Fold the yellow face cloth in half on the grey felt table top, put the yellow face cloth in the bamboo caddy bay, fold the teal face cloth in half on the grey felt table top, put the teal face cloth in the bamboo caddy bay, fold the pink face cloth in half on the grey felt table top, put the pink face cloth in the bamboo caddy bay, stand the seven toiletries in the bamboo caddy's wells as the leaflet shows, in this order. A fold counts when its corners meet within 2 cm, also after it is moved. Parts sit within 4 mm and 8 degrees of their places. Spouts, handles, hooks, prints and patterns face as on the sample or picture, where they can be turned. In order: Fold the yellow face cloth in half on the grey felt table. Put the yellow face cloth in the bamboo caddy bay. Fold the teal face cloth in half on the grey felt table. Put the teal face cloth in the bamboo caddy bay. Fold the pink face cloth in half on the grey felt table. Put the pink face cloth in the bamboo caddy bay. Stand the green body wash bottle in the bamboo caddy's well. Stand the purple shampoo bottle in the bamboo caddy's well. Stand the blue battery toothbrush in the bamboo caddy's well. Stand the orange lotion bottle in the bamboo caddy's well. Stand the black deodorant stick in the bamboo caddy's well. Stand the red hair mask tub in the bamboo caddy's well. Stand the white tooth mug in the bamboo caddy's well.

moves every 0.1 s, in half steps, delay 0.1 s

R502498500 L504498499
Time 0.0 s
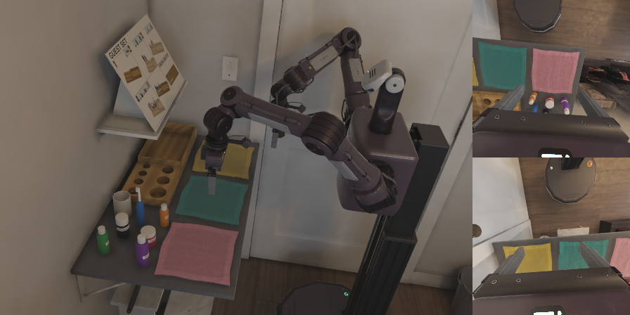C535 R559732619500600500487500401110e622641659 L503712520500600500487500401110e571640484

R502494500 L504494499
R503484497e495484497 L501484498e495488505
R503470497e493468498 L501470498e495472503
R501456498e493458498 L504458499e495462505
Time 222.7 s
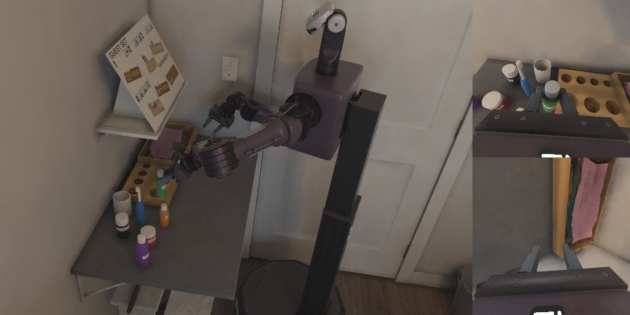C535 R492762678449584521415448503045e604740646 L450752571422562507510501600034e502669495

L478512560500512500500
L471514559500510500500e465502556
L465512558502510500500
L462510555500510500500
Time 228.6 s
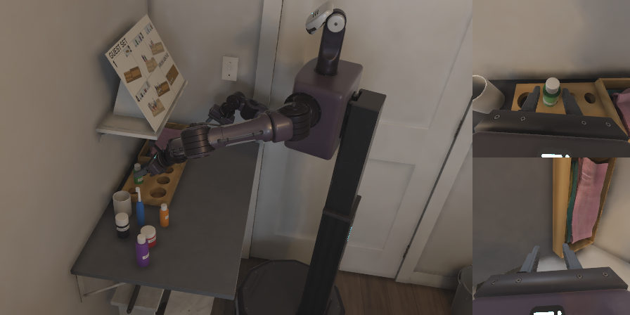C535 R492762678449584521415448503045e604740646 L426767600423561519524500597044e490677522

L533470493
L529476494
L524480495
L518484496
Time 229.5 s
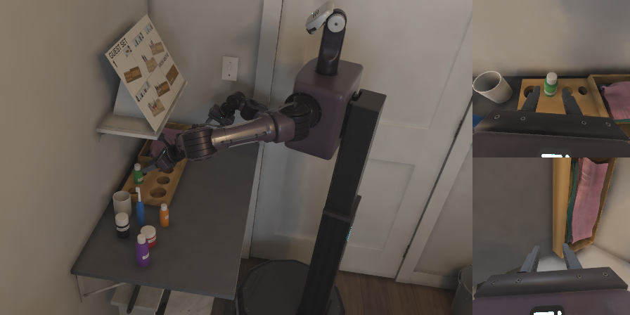C535 R492762678449584521415448503045e604740646 L433760598423561519524500597044e491674516

L519490482500498500500
L528486470
L534482458
L539482449500498500500
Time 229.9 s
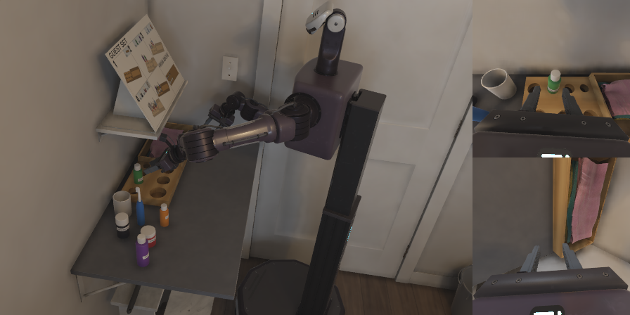C535 R492762678449584521415448503045e604740646 L438758593423561519524500597044e494672509

L541482442
L542484438500498500500
L538486439500498500503
L536490435e550498435
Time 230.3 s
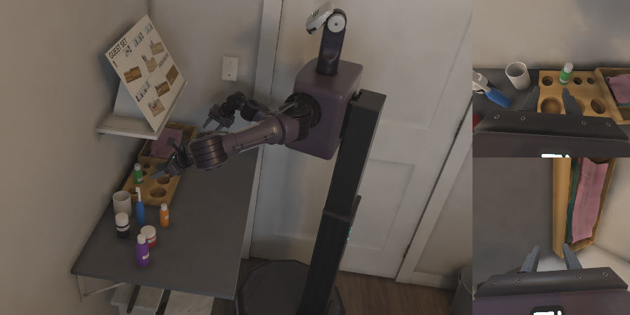C535 R492762678449584521415448503045e604740646 L447755580423562518522500598044e502669495

L533492434500498500508e560506433
L531494430e565508440
L529494431498498500508e568502443
L526496429
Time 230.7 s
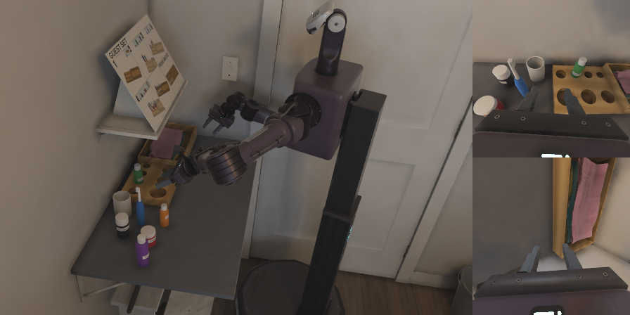C535 R492762678449584521415448503045e604740645 L453753565423562516521500598056e517670481

L524496428500500502504
L522498428
L521498426500498500500
L520498427
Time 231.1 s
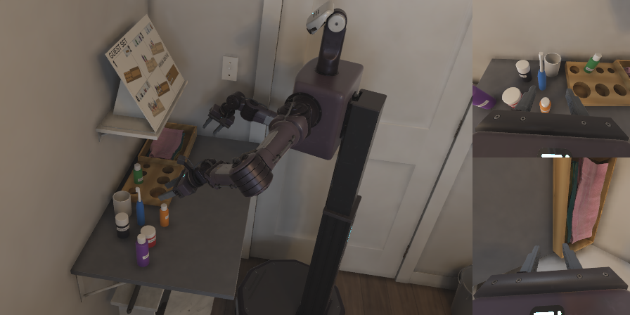C535 R492762678449584521415448503045e604740645 L458753548423562516520500598060e533667471

L518498427
L517500425
L515500423500500500503
L515502423
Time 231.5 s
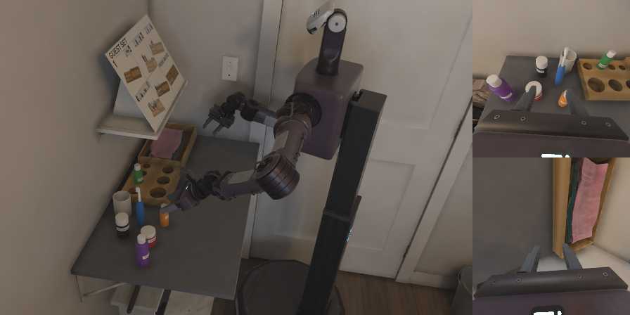C535 R492762678449584521415448503045e604740645 L461753531423562515520500598060e548661467

L513502424
L507504427
L502506430500498500500
L491512437
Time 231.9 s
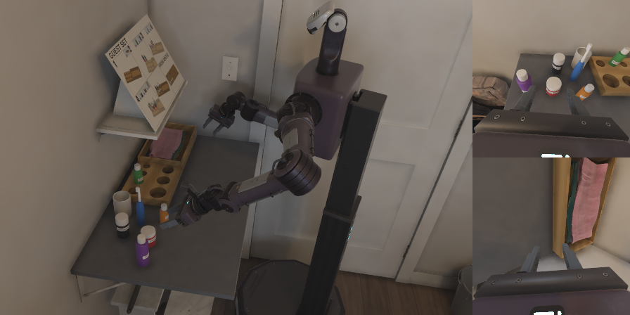C535 R492762678449584521415448503045e604740645 L463754515423562515520500598063e557657466

L480518443e498504498
L470520455e485512499
L467522468e470518502
L473518479
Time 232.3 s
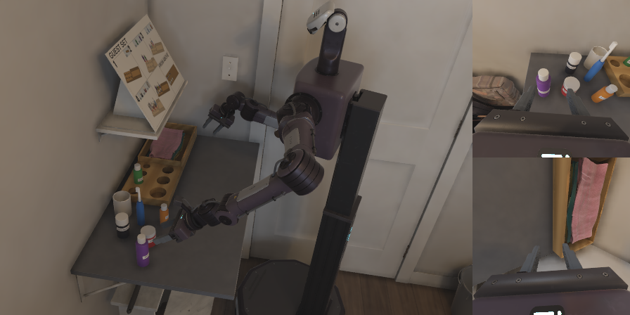C535 R492762678449584521415448503045e604740645 L457758503423562515519500598063e554659466

L483512485
L494504493
hold
hold
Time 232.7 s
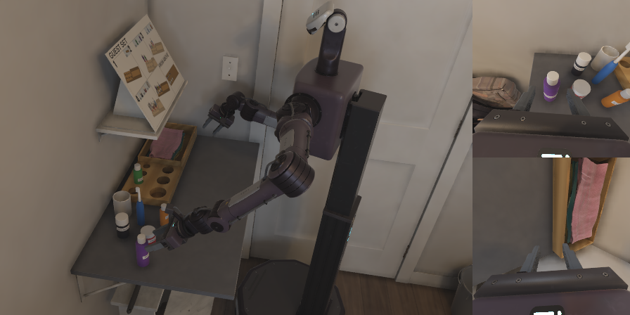C535 R491762678449584521415448503045e604740645 L454761500423562515519500598063e551660466

hold
L498502502
L495506503
L490508502
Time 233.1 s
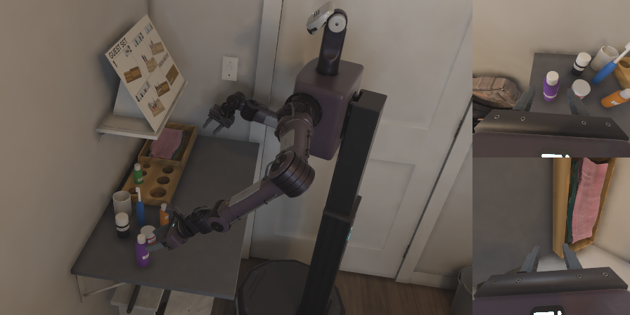C535 R492762678449584521415448503045e604740645 L453761500423562515519500598063e550660466

L486510503500500502500
L483514508
L483518506
L481516506
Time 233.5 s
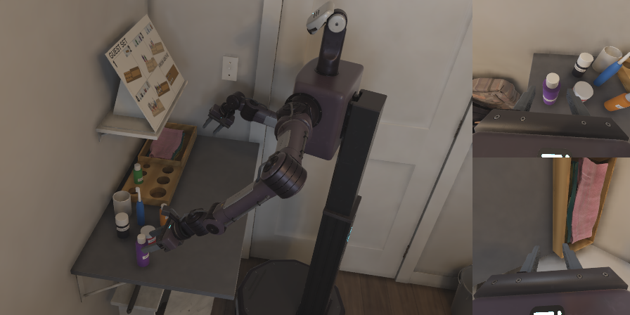C535 R492762678449584521415448503045e604740645 L450765501423561515519500598063e544663468

L478516504
L482514504
L489510504
L493506504
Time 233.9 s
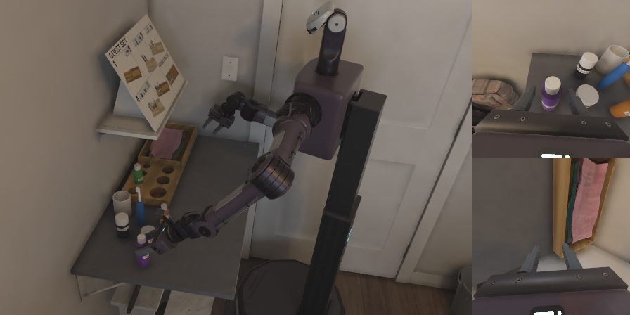C535 R491762678449584521415448503045e604740645 L445769502423561515519500598063e538665469

L494504501
hold
hold
L502498502500500500496
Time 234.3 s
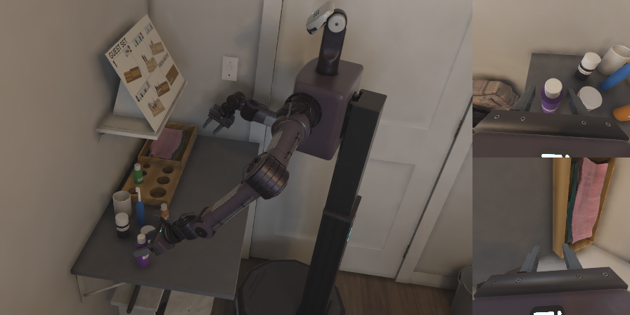C535 R492762678449584521415448503045e604740645 L443770502423561515519500598063e537665470

hold
L502496502
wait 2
L502498502500500500496
hold
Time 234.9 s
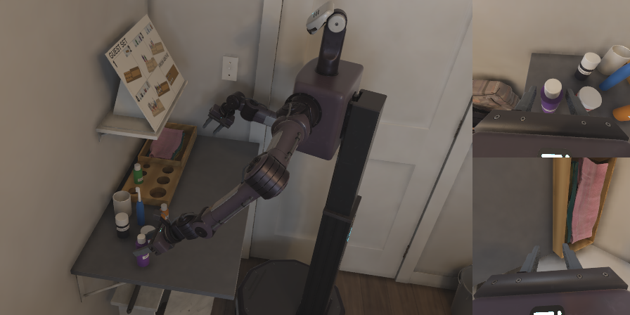C535 R492762678449584521415448503045e604740645 L443770502423562515519500598055e537665470

L502498502498500500496
hold
L504498501500500502496
hold
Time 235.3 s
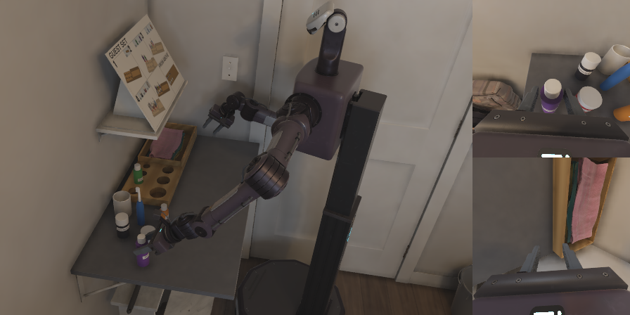C535 R492762678449584521415448503045e604740645 L443770502422561515519500598047e536665470

L502498502500502500496
hold
L502496500500500500496
hold
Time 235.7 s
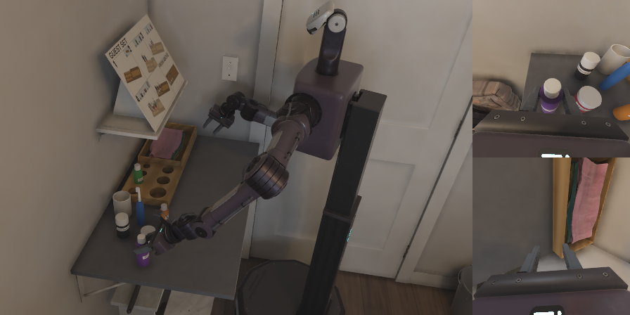C535 R492762678449584521415448503045e604740645 L443770502423561515520500598040e536665470

L502496502500500500496
hold
hold
L504498501500500502506
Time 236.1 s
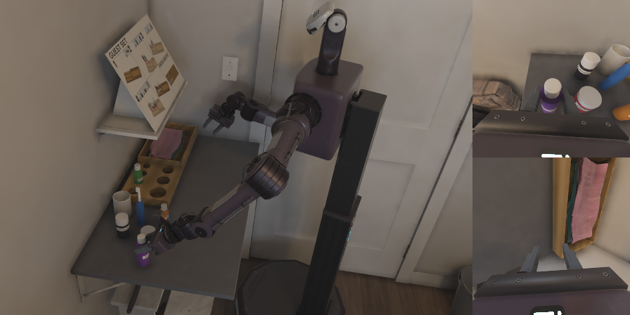C535 R492762678449584521415448503045e604740645 L443770502423562515520500598039e537665470

hold
L502496500
hold
hold
hold
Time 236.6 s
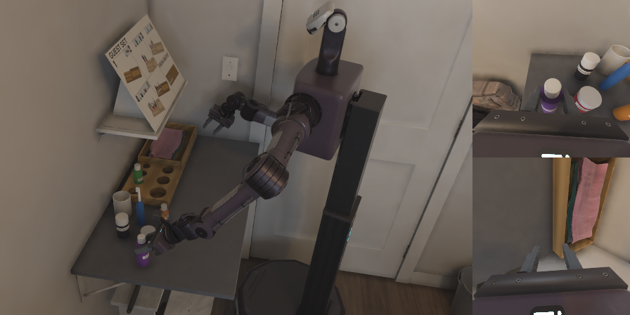C535 R492762678449584521415448503045e604740645 L443770502422561515520500598039e536665470

hold
hold
L502496502
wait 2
L502486502
L504474501
L504462501
L503450504
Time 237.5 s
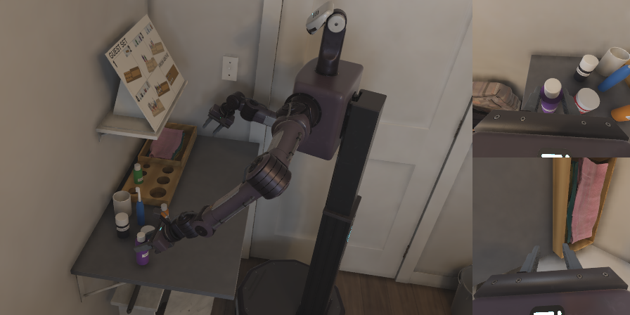C535 R491762678449584521415448503045e604740645 L443766502422561515520500598039e540664468

L505442513
L507436525
L509440535
L511448545
